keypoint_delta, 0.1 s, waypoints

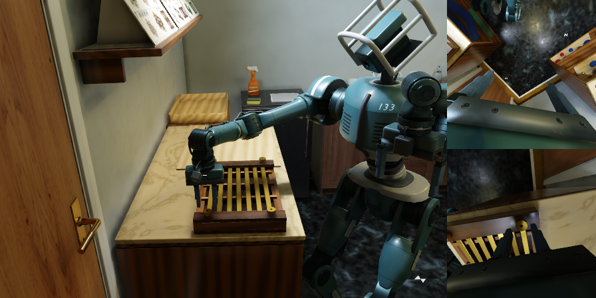R -79 602 994, 0 100 0, -100 0 -3, 38. L 387 408 732, 1 100 0, 62 0 -79, 110. Base. Camera 708, -2 39 92, 100 4 0

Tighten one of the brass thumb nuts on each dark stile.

R500483500500501501500501500 L501500499499500500498499500 B500501500
